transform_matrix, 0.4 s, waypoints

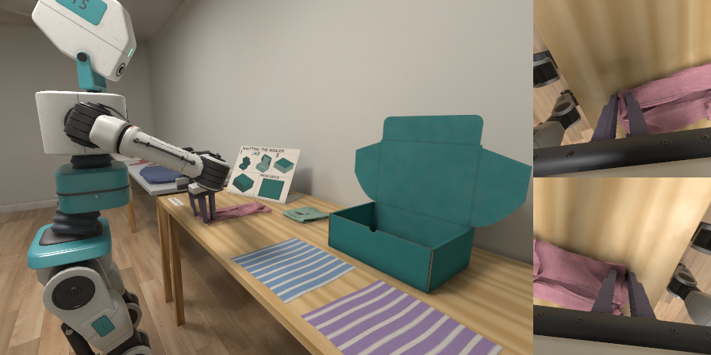R 417 -17 16, 10 15 -98, -98 -15 -12, 22. L 408 83 16, 11 -16 -98, 99 -10 13, 17. Base. Camera 50 -1043 405, 52 83 -20, 84 -54 0
right matrix: 0.162 -0.982 0.095 0.417 -0.977 -0.146 0.153 -0.017 -0.136 -0.118 -0.984 0.016; gripper: 0.022
left matrix: 0.123 0.987 0.108 0.408 0.981 -0.105 -0.160 0.083 -0.147 0.126 -0.981 0.016; gripper: 0.017
base: 0.000 0.000 0.000

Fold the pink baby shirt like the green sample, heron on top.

right matrix: 0.162 -0.982 0.099 0.423 -0.976 -0.145 0.163 -0.016 -0.145 -0.123 -0.982 0.014; gripper: 0.014
left matrix: 0.124 0.987 0.107 0.412 0.982 -0.106 -0.158 0.082 -0.144 0.125 -0.982 0.015; gripper: 0.012
